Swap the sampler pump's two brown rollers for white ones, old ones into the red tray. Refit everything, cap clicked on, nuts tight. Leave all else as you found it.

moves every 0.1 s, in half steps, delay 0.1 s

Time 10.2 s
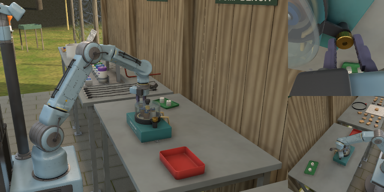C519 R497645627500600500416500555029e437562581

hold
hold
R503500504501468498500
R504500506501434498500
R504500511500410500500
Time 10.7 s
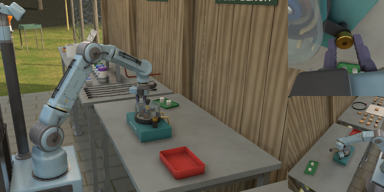C519 R498645627500600500408500540029e438562580

R503500513500398500500
R500500513500390500500e524506483
R496500513500388500500e524506483
R494500513500386500500e520504483
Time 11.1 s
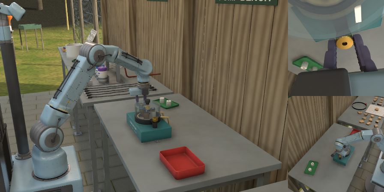C519 R498645630500600500406500465029e442563577

R490500511500386500500e516504486
R489500508500386500500e515502483
R488500505500388500500e513502482
R486500502500388500500e513500482
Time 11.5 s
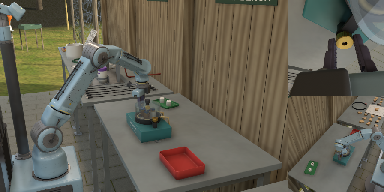C519 R496644632500600500465500406029e446564574

R487500500500388500500e513500479
R487500496500388500500e513500479
R487502494500388500500e512500477
R489502490500388500500e514500476
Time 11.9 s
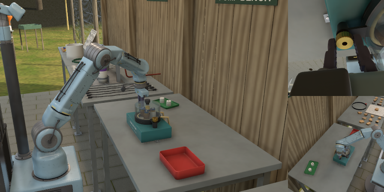C519 R493644632500600500547500412029e449564570

R492502489500392500500e514500476
R493502487500392500500e514502476
R496502487498392499500e515504474
R498502486498394499500
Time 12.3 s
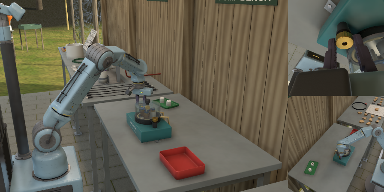C519 R491644630500600500597500474029e451564564

R503502486500394500500
R504502487499394502500
R506502487499394502500
R507502490499396502500
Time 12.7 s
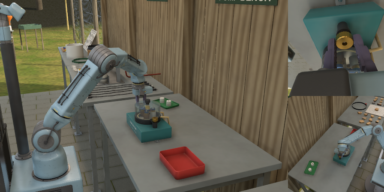C519 R491644627500600500586500552029e455565559

R511502492499398502500
R512502495499398502500
R511502496499404502500e532524480
R510502498499424502500e530524484
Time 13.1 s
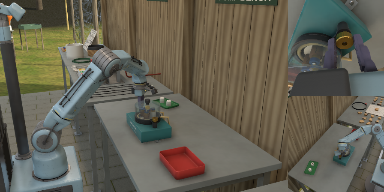C519 R494644625501600500526500597029e459568555

R507502499499450502510e520514492
R503502499500476500507
hold
hold
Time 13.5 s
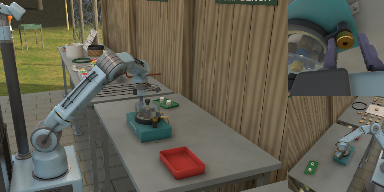C519 R495644625500600501494499600036e464571552

R499500502
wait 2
R496500498500530500500
R491502496500564500500
R487500498500586500500e466476519
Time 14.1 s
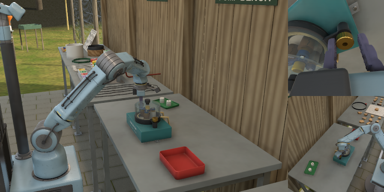C519 R494644625500600500503500600036e463570553

R487500504500596500500
R487498509500600500500
R490500511500604500500
R492500512499604497500
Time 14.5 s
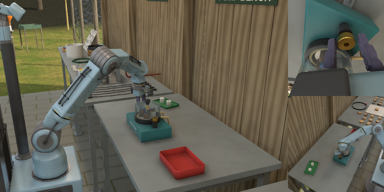C519 R492644626500600500567500575036e457566557

R493500514499606497500
R495498515500606500500
R501500516500608500500
R504500515500608500500
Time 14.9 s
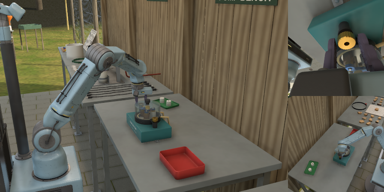C519 R490644628500600500600500505036e451563563

R506498514501608498500
R509498513501610498500e491502522
R512500513500614500500
R516502508500612500500
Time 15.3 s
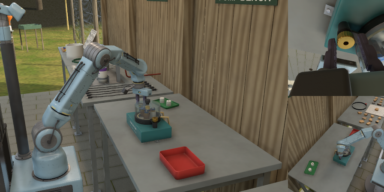C519 R491644632500600500572500430036e448563568

R515500505500612500500
R516498504500612500500
R516500499500610500500
R516500495500612500500
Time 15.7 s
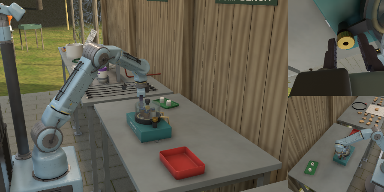C519 R495644633500600500495500400036e446564574

R515498492501612498500
R512500490501610498500
R509500487502612501500
R508500484502612501500e489496508
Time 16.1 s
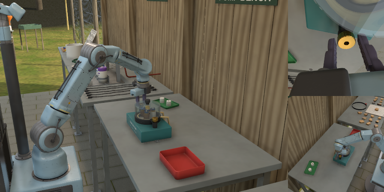C519 R498644631500600500422500438036e443564577

R504500482500614500500e486494506
R499500484500612500500
R496500487500602500500
R494500490500574500500
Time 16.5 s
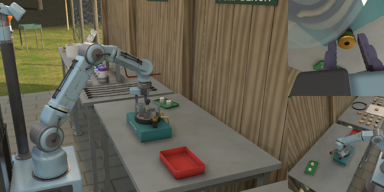C519 R499644628500600500402500518036e439563580

R494500495500548500485
R496500498500522500500
hold
hold
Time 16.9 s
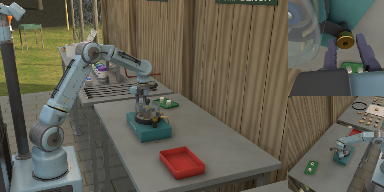C519 R498644627500600500416500555030e436562581

hold
hold
hold
hold
R503500504500468500500
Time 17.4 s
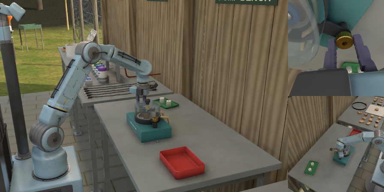C519 R497644627500600500416500555029e436562581

R505500507500434500500
R504500511500410500500
R503500513500396500500
R498500513500390500500
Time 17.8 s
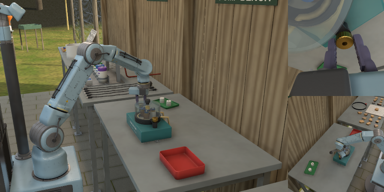C519 R498644628500600500400500506029e439562580

R496500513500386500500
R494500513500386500500
R490500511500386500500
R489500508500388500500e519502480
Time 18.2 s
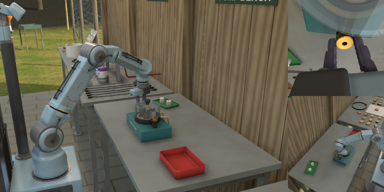C519 R497644631500600500429500429029e443563577

R487500504500388500500e520500479
R486500502500390500500e515500479
R487500500500388500500
R487500496500388500500
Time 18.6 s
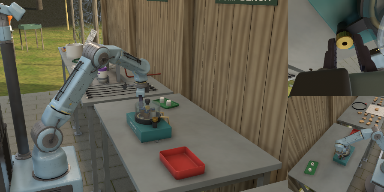C519 R494644632500600500506500400029e446563573

R487502494500388500500
R489502490498388499500
R490502488498388499500
R493502487500392500500
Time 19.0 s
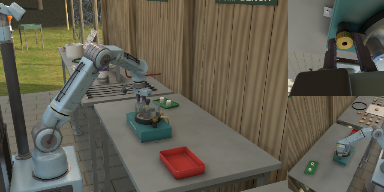C519 R492644631500600500579500439029e449563568

R496502487500394500500
R498502486498394499500e521506472
R503502486497392501500
R504502487499394502500
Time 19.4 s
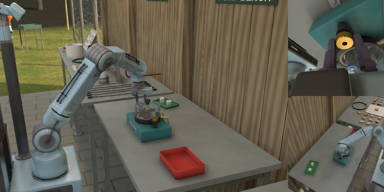C519 R491644628500600500599500515029e452564562

R506502487500396500500
R507502490499398502500
R511502492499398502500
R512502495499398502500
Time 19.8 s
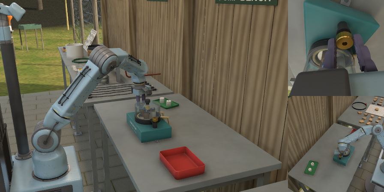C519 R492644626500600500559500580029e456566557

R511502496499406502500
R510502498499426502500
R507502499499450502510
R503502499500476500506e512508495
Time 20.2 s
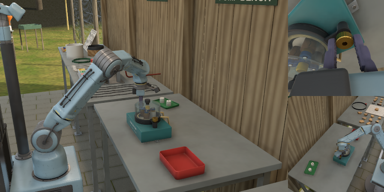C519 R495644625500600501501499600029e460568554

R500502500498494499500
hold
hold
hold
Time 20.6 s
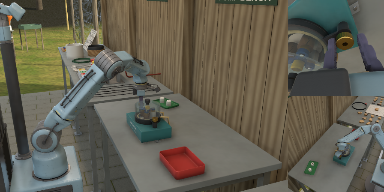C519 R495644625501600500495500600035e462569554

R496500498502530501500
R490502497502564501500
R487500500500586500500
R487498504498598499500
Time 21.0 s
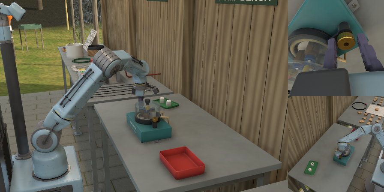C519 R493644625500600500525500597035e460568554

R487500507501602498500
R488500510501602498500
R492500512500602500500e483492521
R495498515500606500500e485494521
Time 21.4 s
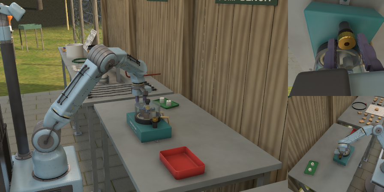C519 R491644626500600500585500552035e455564558

R497500514500606500500e483496525
R498500517500608500500e482496527
R503500517501608498500e484498528
R506498514501610498500e487500527
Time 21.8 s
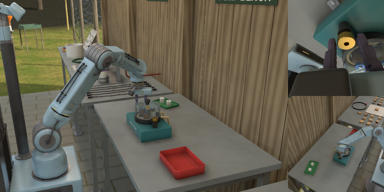C519 R490644630500600500597500475035e451563564

R509498513500612500500
R513500511500614500500
R513500509500610500500
R517500506500612500500
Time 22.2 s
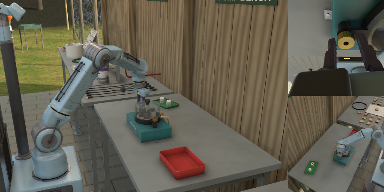C519 R492644632500600500545500411035e448563569

R517500502500610500500
R516500499500612500500
R515500496500610500500
R515500492500612500500
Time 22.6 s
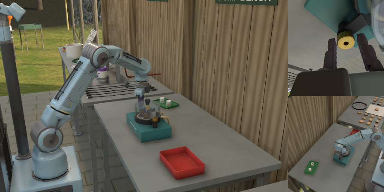C519 R496644633500600500464500407035e445564575

R513500488500612500500
R509498487500612500500e489496508
R507500486500614500500
R504500482500612500500
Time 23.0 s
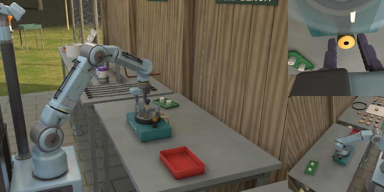C519 R499644630500600500406500465035e442564578

R500500482500612500500
R496500485501604498500
R493500492500578500500
R493500496500548500486
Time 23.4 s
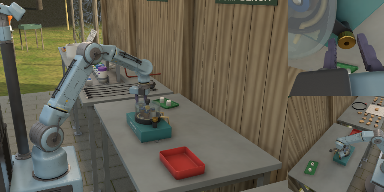C519 R498644627500600500409500541035e438562580

R496500498500522500500
hold
hold
hold
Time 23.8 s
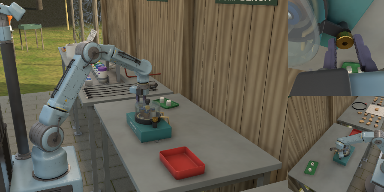C519 R497644627500600500416500555029e436562581

hold
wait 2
R503500504500468500500
R505500507500434500500
R504500511500412500500
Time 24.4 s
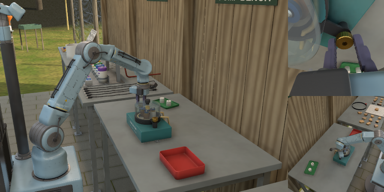C519 R498644627500600500411500546029e437562581

R503500513500396500500
R498500513500390500500
R496500513500388500500
R494500513500388500500e523504480
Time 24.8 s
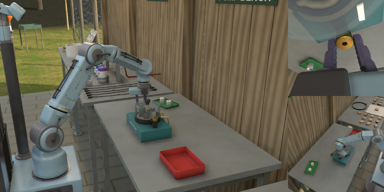C519 R498644630500600500403500475029e441563578

R490500511500388500500
R489500508500388500500
R487500504500386500500
R486500502500388500500
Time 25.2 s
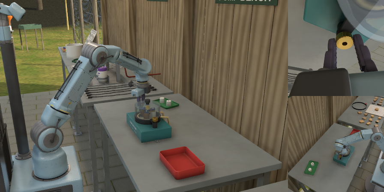C519 R496644632500600500455500410029e445563575

R487500500500386500500
R487500496500388500500
R487500494500390500500
R489500490498390499500
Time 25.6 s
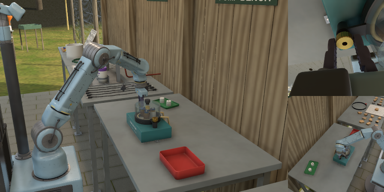C519 R493644632500600500538500407029e447563570

R492500489498390499500e518502473
R493502487497392501500
R496502487497392501500
R498502486500394500500
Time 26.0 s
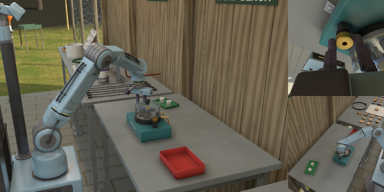C519 R491644630500600500594500465029e451563565

R503502486500394500500
R504502487499392502500
R506502487499394502500
R509502491500396500500
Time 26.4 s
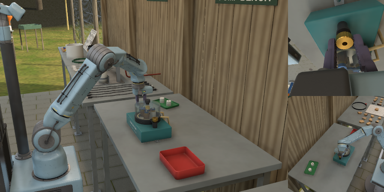C519 R491644627500600500590500543029e454564560

R511502492500398500500e527516478
R512502495499396502500e530520481
R511502496499404502500e525518486
R510502498497426501500e518514491
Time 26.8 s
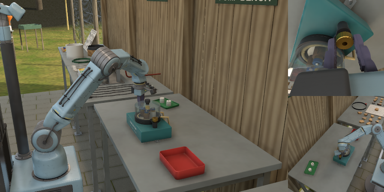C519 R493643625500600500534499594029e459567555

R507502499497450501510
R503502499500476500506
R499502502500494500500
hold
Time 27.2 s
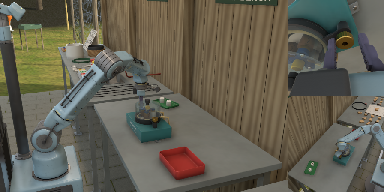C519 R495644625500600501495499600037e462569553

hold
hold
R496500498500532500500
R491502496500564500500
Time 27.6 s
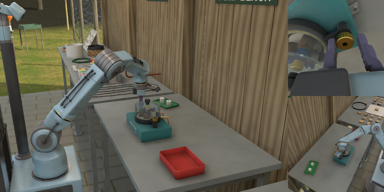C519 R495644625500600500497500600035e462569554

R487500500500586500500
R487500504501596498500
R487500507501602498500
R488498510500604500500
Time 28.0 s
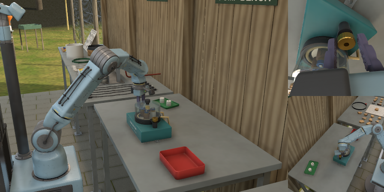C519 R492644625500600500559500581035e457566556

R492500512500604500500e483494521
R495500515500604500500e485496521
R497500514500606500500e483496525
R500498518501608498500e482496527
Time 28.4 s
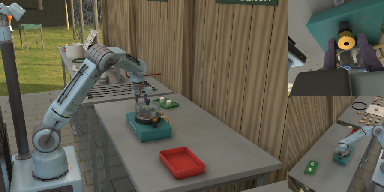C519 R490644628500600500599500515035e453564560

R504498515501606498500e485498526
R506500514500610500500e486498529
R509500513500610500500e487500530
R512500513500612500500e488502528
